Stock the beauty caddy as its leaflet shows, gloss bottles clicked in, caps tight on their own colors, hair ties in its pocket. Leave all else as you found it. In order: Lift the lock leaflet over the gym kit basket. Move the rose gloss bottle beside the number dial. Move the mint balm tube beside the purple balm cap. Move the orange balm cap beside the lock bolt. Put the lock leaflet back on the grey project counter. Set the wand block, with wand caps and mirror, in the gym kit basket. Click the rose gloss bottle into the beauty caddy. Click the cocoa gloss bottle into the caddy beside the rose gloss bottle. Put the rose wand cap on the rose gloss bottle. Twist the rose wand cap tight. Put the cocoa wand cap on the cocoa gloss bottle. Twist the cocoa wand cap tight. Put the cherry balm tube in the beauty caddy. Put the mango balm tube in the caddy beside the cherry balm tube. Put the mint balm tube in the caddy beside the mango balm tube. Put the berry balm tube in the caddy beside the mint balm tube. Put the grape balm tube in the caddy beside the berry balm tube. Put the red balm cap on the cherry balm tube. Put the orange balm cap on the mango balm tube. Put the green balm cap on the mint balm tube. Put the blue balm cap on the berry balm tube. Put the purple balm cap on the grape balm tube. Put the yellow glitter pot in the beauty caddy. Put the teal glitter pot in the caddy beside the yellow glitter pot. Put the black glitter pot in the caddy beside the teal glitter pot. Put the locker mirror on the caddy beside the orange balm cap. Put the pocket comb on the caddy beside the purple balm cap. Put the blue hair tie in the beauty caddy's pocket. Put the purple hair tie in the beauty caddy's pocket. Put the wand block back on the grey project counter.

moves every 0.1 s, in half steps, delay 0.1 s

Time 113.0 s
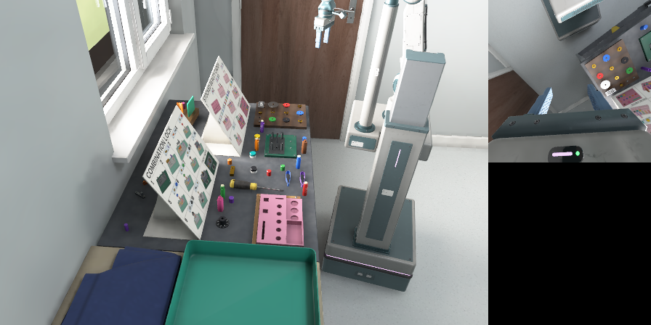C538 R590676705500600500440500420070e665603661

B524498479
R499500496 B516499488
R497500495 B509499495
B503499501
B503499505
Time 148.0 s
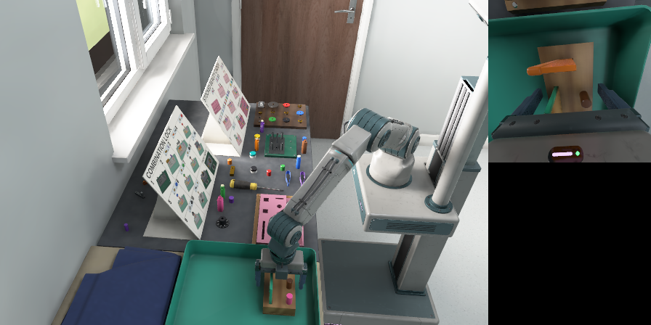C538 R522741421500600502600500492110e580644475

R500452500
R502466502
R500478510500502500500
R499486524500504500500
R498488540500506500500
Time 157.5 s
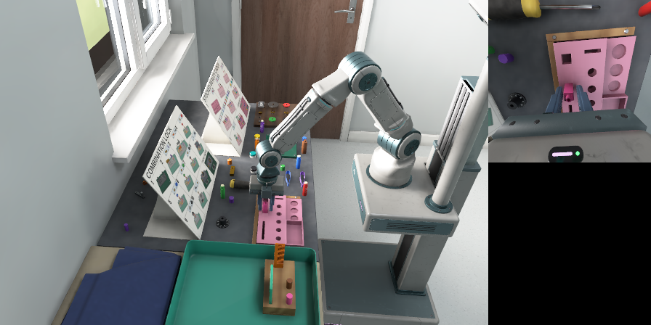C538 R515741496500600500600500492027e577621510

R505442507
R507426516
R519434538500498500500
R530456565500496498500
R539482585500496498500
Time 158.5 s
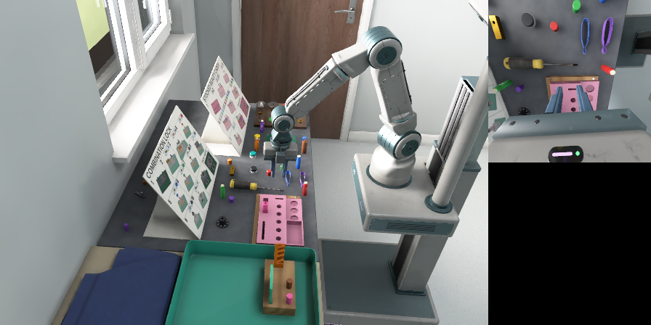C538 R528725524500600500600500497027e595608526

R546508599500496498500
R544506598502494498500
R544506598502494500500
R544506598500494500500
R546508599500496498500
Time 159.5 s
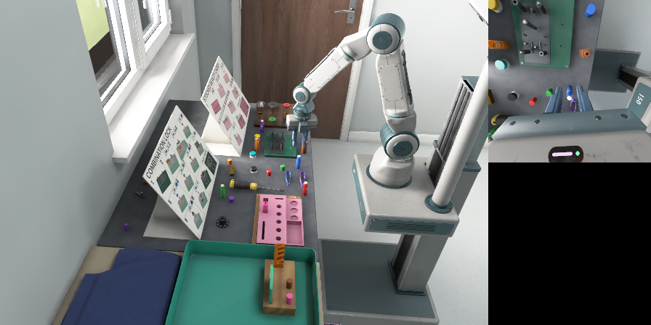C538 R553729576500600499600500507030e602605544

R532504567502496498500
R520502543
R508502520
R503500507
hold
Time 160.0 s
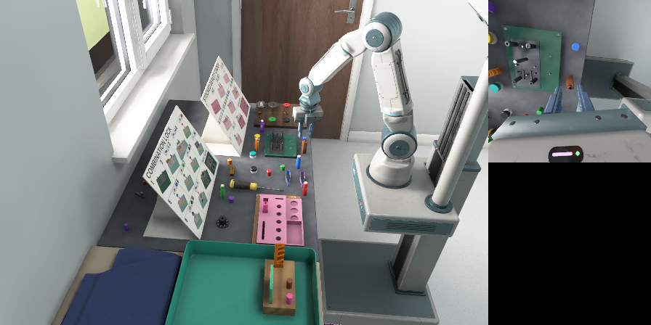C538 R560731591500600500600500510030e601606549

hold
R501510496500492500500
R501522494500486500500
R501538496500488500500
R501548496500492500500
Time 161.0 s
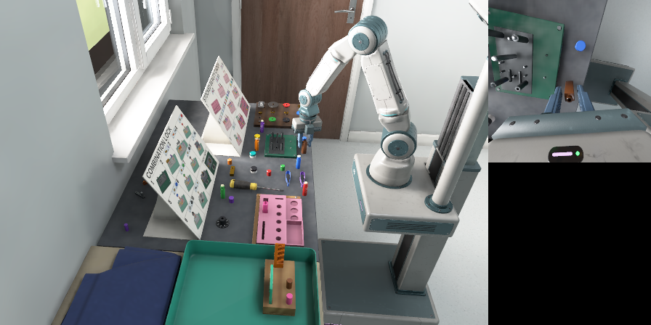C538 R560743590500600500598500518030e592610554

hold
hold
R500500500500500500470
hold
hold
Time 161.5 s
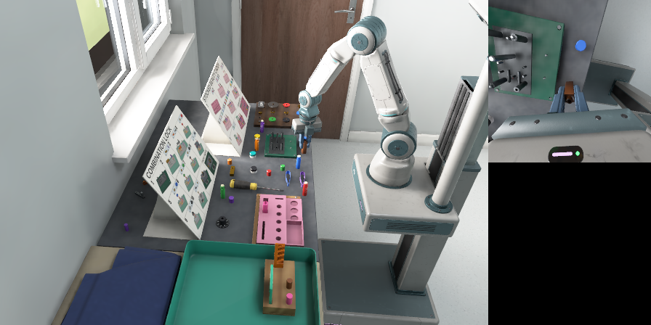C538 R560743590500600500598500518017e592611555

hold
R500490500
R500474500
R498450498
R499422496
R491414482
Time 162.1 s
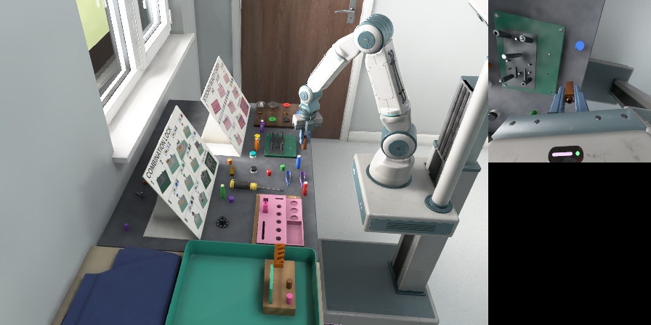C538 R560736590500600500598500518017e596608552

R478426457500504500500
R462454432500508500500
R450482411498510500500
R446498400498510500500
R442504397498510500500
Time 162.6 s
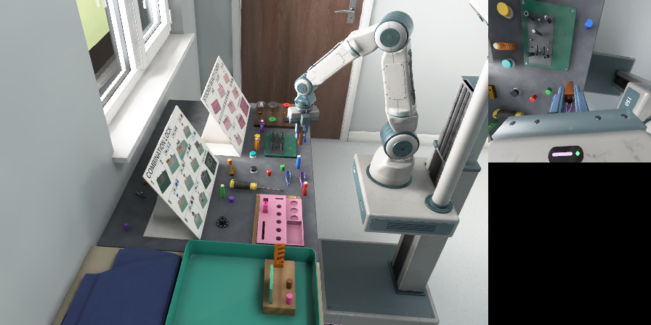C538 R551723574500600500599500513017e607603543

R444504398500510500500
R444504398500510502500
R444504398498510502500
R446504398498510500500
R444504398498510500500
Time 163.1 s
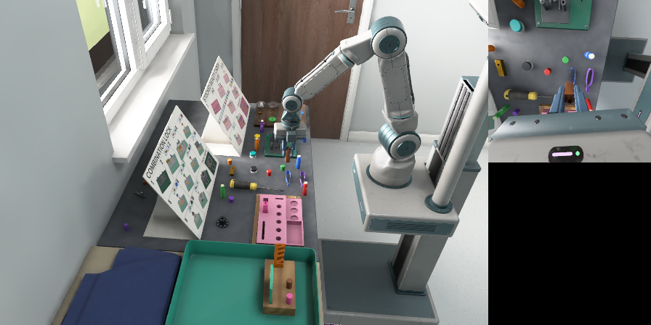C538 R537724547500600500600500503017e601605536

R444504398500510502500
R444502398500510502500
R444502398500508500500
R449512407498508500500
R458528423498508502500
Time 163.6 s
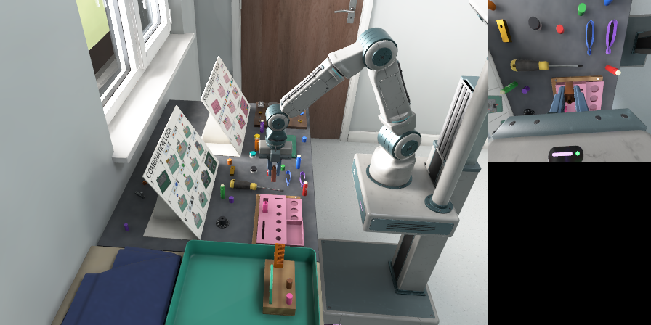C538 R521725518501600500600499494017e589611523

R471538448500506502500
R485542473e468520488
R496532491
R500514502
hold
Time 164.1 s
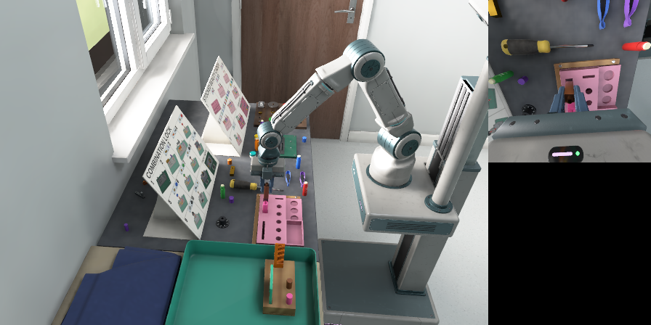C538 R517734511500600500600500491017e582616520

hold
hold
hold
R500500502
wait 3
R500508502
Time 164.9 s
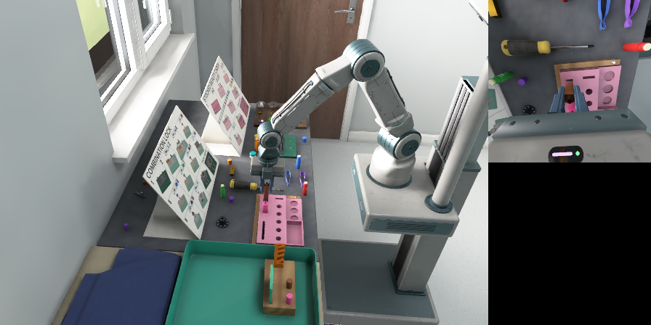C538 R516734511500600500600500491017e582616520

R500516502
R500520500
R500518500
R500520500
R500528502
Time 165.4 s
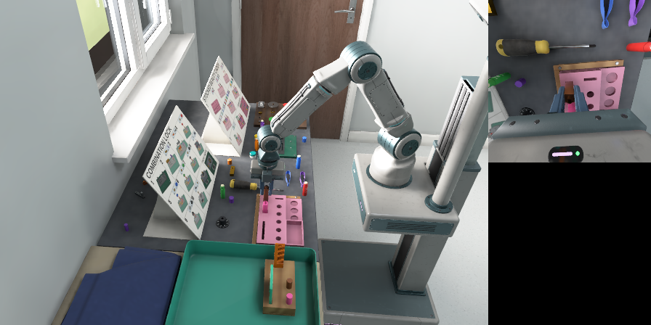C538 R517738511500600500600500491017e579618519

R500530502
R500522502
R500518502
R500524500
R500524502
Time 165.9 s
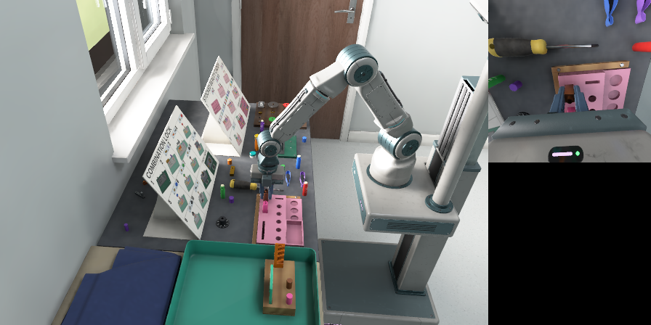C538 R516742511500600500600500491017e577619518

R500522502
R500518502
R500510502
R500504502
R500498502
hold
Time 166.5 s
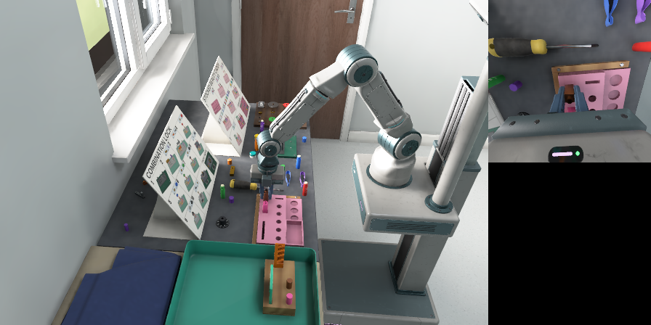C538 R516742511500600500600500491017e577619518

hold
R500496502
R500494502
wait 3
R500498500
R500500500498500500510
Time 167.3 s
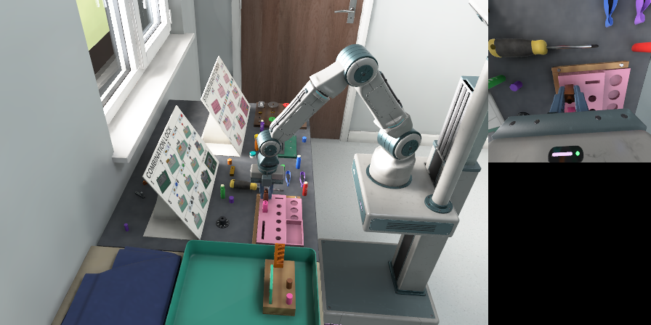C538 R516741511500600501600500491017e577619518

hold
hold
hold
R502500500
R502486500
R500466500
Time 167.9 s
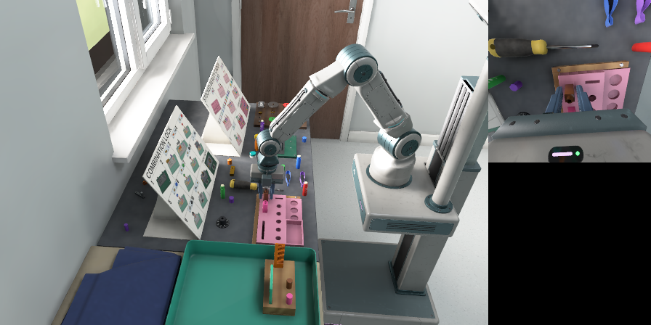C538 R517741511500600500600500491027e578619519

R499438494500496500500
R503420484500488500500
R506424458500470500500
R509444434500452500500
R507466420500442500500
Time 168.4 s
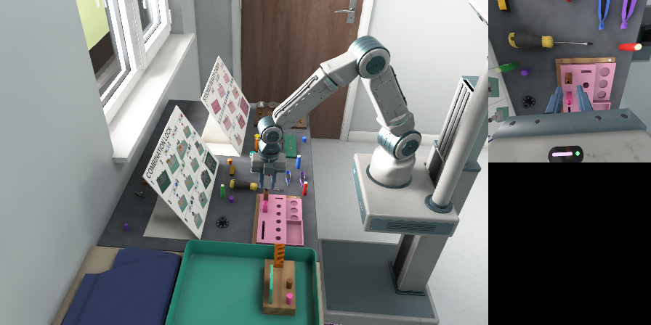C538 R517726507500600500600500502027e586613520

R508480416500440500500
R508488414500438500500
R508490414500438500500
R510488414500438500500
R510486414500438500500
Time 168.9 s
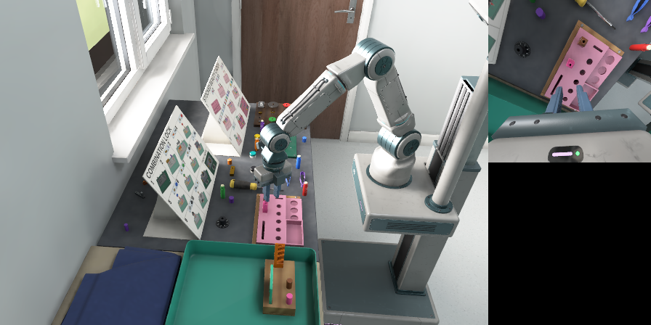C538 R519720485500600500584500554027e587614516

R510488414500438500500
R508490416500438500500
R508488416500438500500
R508488416500438500500
R508486414500440502500
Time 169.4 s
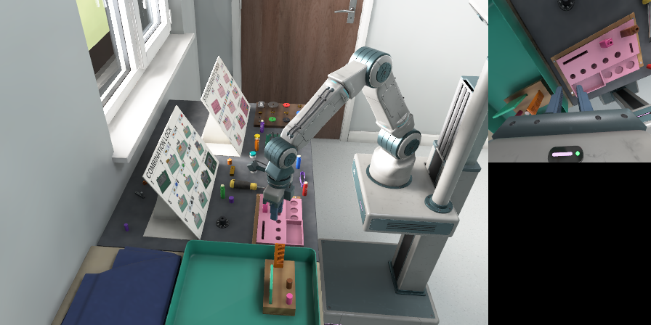C538 R522716462500600500541500591027e584617509

R510488414500440502500
R510488416500438500500
R508488416500438500503
R508488416500438500500
R510488414500438500500
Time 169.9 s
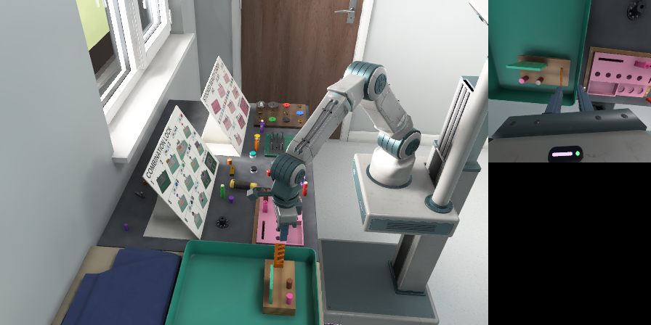C538 R524713437500600500479500598030e578626499

R510488414498438500500
R508490416498440500500
R508494416500440502500
R508504418500440502500
R507530434500452500500
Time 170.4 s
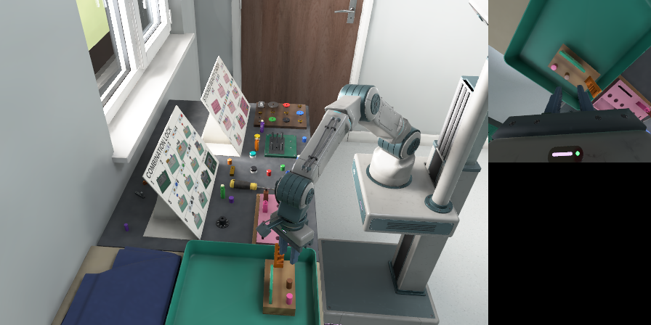C538 R526710417500600500434500575030e574635489

R504554456500466500500
R503568476
R502566490498494502500
R500556500
R500542502500500500500
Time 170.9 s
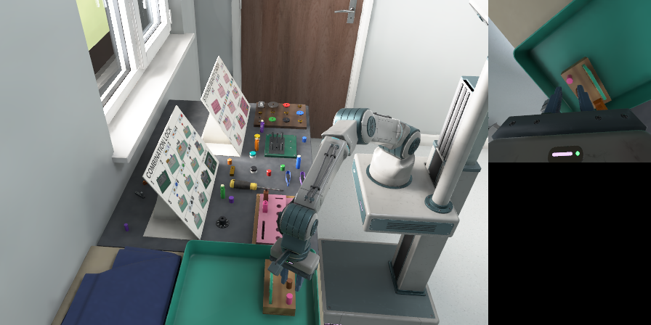C538 R527725406500600500416500554030e571647480

R500522502
R500508500
hold
hold
R500512500
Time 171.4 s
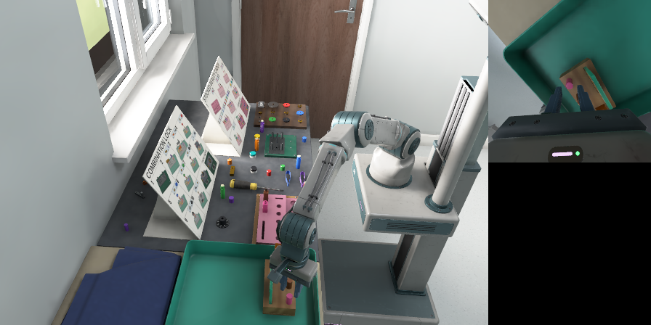C538 R527729406500600500416500554030e570649480

R500524500
R500534500
R500534500
R500528502
R500518500
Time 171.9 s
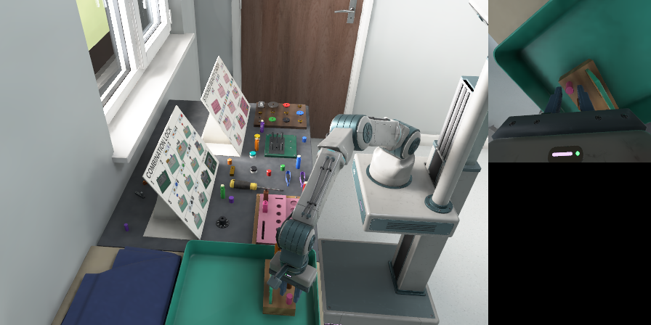C538 R527736406500600500416500554030e570651479

R500508500
hold
hold
R500500500500500500470
hold
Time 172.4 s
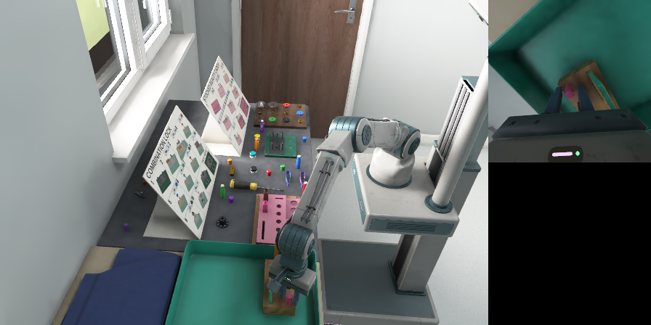C538 R527738406500600500416500554027e569652479

hold
hold
R500496502
R500484502
R500466500
R502444500
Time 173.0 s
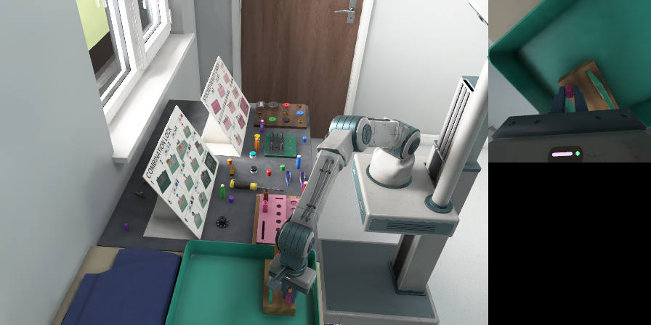C538 R527736406500600500416500554016e569651479

R502430500
R500422502
R500424500
R500424500
R502424502
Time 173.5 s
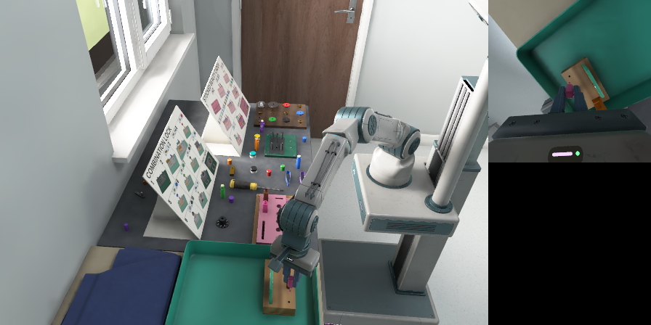C538 R527715406500600500416500554016e573645481

R501422506500496500500
R500424512500490500500
R496442534500472500500
R491466557500452500500e491458557
R487492577500438500500
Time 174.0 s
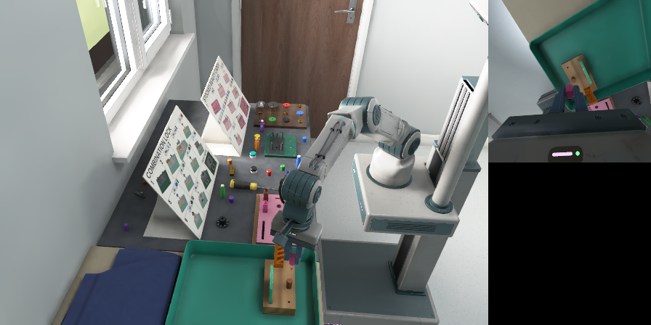C538 R527699411500600500409500541016e574640484

R488510581500434500500
R490520582502432500500
R490522582502432500500
R488522583500432500500
R488520583500430500500
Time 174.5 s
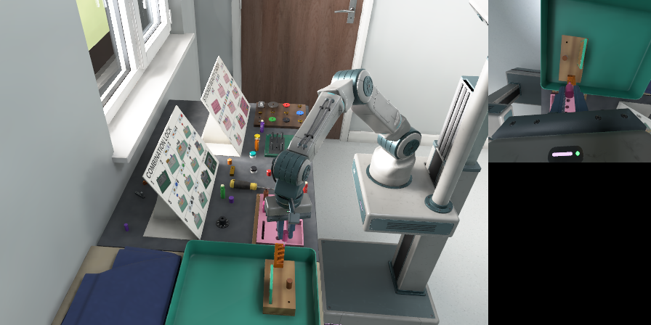C538 R523704435500600500403500475016e572627507

R488520583500430500500
R488522583500432500500
R488522583502432500500
R490522582502432500500
R490522582500430500500
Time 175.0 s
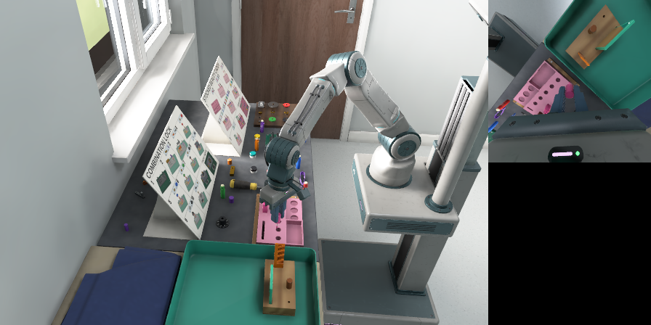C538 R521709454500600500432500426016e571623521

R488520583500430500500
R488520583500432500500
R488522581500432500500
R488522581500432500500e495506568
R488522583502432500500
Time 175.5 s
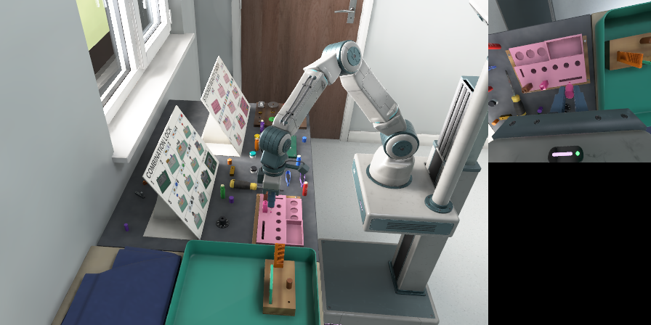C538 R518714476500600500489500401016e570622537

R488522583502432500500
R491522578500434500500
R493518558500450500500
R495514536500470500500
R497508516500486500500
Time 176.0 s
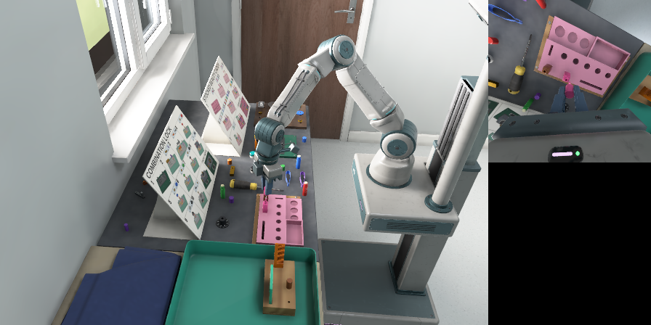C538 R515720495500600500542500409016e570624553

hold
hold
hold
hold
R500506502
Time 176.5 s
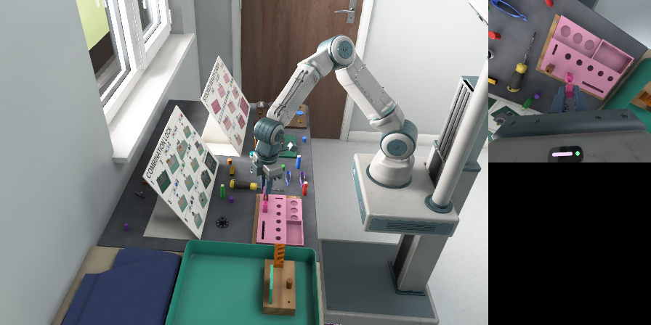C538 R515720496500600500545500411016e570625555

R500514502
R500520500
R500522500
R500526500
R500532500
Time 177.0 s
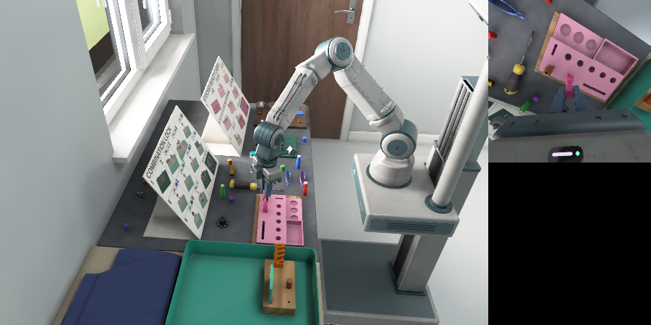C538 R515726496500600500545500411016e568627555

R500526500
R500516500
R500510502
R500510500
R500506500
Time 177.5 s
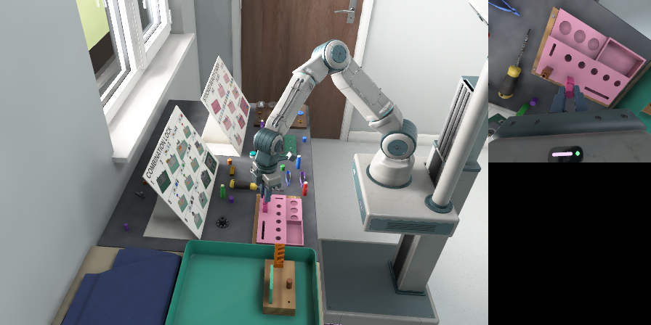C538 R515730496500600500545500411016e566629555

hold
hold
R500504500500528500500
R500504500500562500500
R500504500500592500500
R500502500500612500500
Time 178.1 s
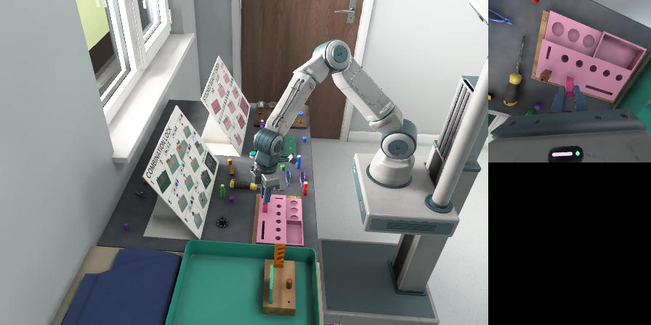C538 R515730496500600500526500403016e567627552

R500502500500622500500
R500502500498624500500
R500502500498622500500
R500502498498622500500
R500502498498622500500
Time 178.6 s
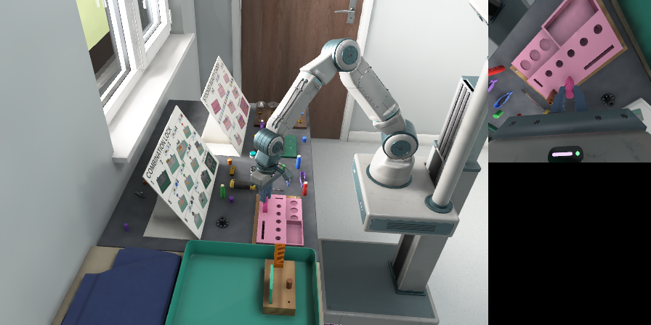C538 R515730496500600500420500440016e572621540

R500502498498622500500
R500500498498622500500
R500500498498622500500
R500500498498622500500
R500500498498622500500
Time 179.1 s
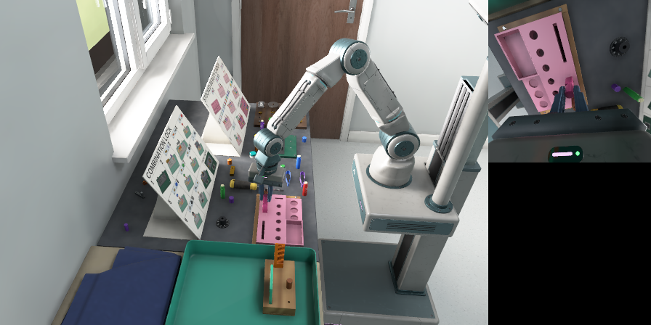C538 R515730497500600500407500536016e575618532

R498500498498622500500
R498500498498622500500
R498500498498620502500
R498500498498620502500
R498500498498622502500
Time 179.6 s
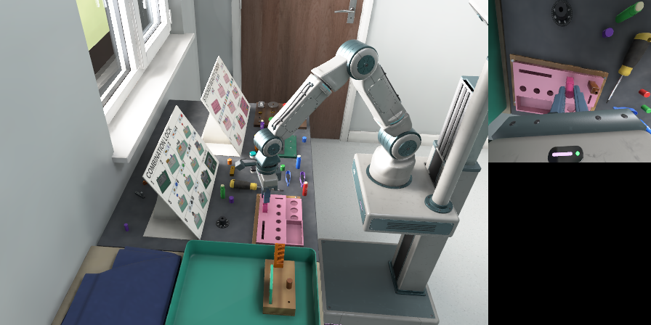C538 R515731496500600500492500600016e578617523

R498502498498622500500
R498502498498622500500
R498502500498622502500
R498502500498622502500
R498502500498622502500
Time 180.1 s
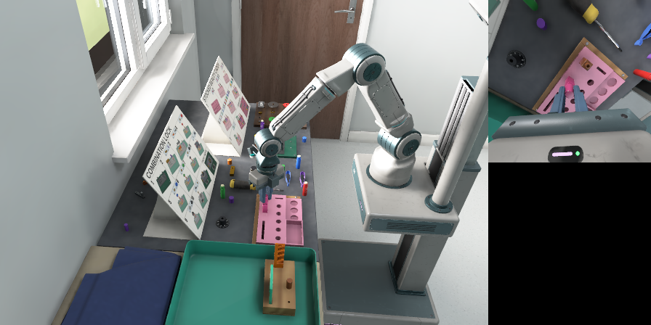C538 R515731496500600500586499550016e581617515

R498502500498622500500
R498502500498622502500
R498502500500622502500e509504473
R498502500500620500500
R500502500498620500500
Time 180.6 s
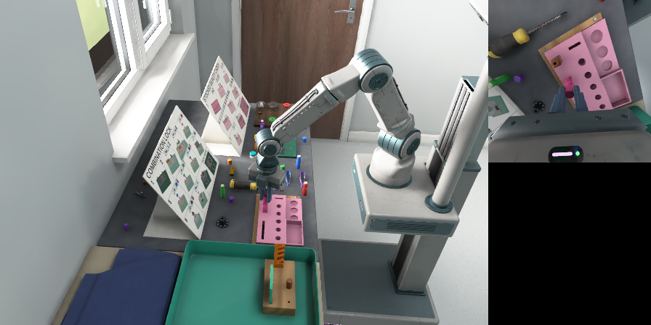C538 R515731496500600500583500444016e584618507

R500502500500618502500e516514448
R500502500500598500500e519522432
R500502500500570500511e519526434
R500502500500538502500
hold
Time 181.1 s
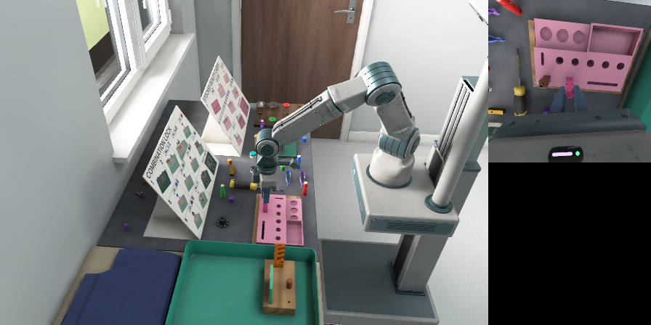C538 R515731496500600500504500400027e587623493

hold
R500500500500494500500e500504492
R500500498500470498500e502506488
R500500500500440500500
R500500502500410500500
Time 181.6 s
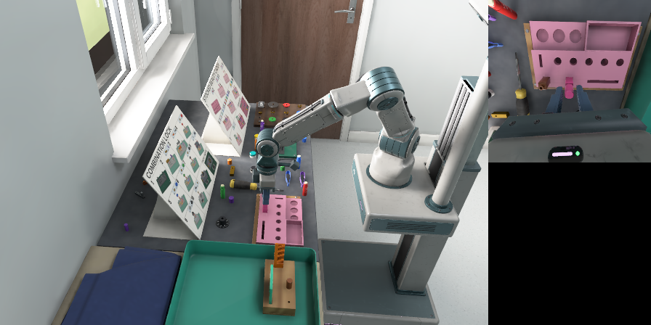C538 R515731496500600500507500400027e588624490

R502500502502388500500
R500500500502380500500
R500500500500378500500
R500498502500378500500
R500498500500378500500
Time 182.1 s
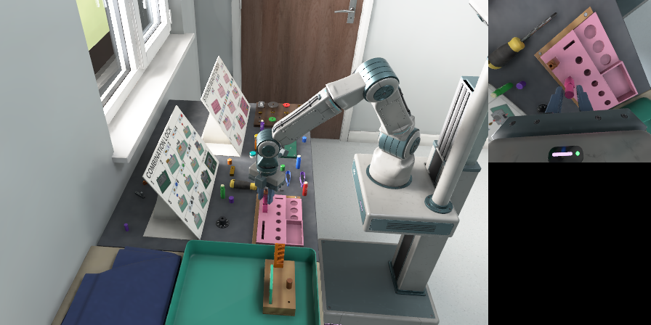C538 R515731496500600500592500460027e585620502

R500498498500378500500
R500500500500378500500
R500500502500378500500
R500500500500378500500
R500500500500380500500
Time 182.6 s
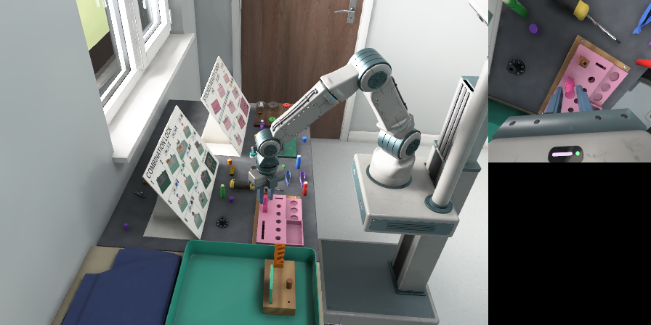C538 R515731496500600500582500557027e583618509

R500500500500380500500
R500500500500378502500
R500500500500378502500
R502498500502378500500
R500498500502378500500
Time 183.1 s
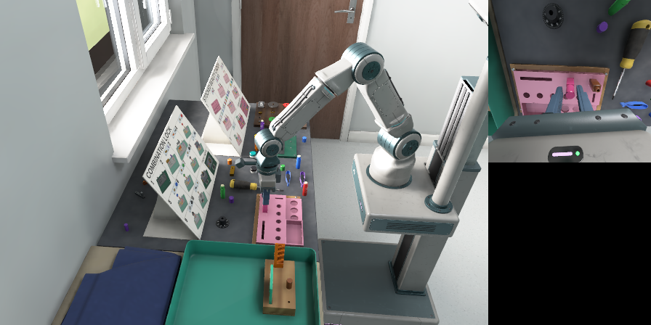C538 R515731496500600500474500597027e580617520

R500500500502378500500
R500500502500378500500
R500500502500378500500
R500500500500380500500
R502502498502380500500
